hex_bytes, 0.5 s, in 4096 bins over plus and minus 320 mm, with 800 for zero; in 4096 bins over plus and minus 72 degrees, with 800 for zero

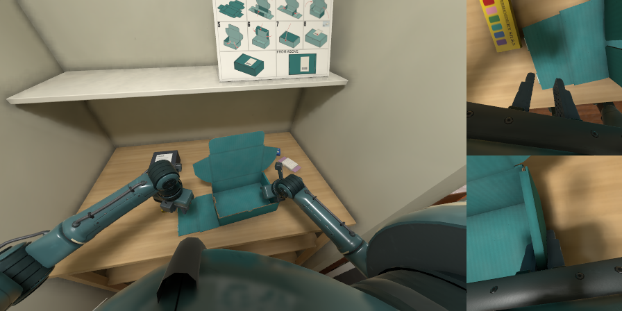R 153 584 397, -14 86 50, 96 1 27, 9. L -189 512 274, -6 99 9, 97 8 -23, 30. Base. Head -14 43. Camera 608, 0 68 73, 100 0 0

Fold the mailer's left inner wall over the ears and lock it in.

800800800800800800ED177268391D7AD77B50DBB2800800800800800
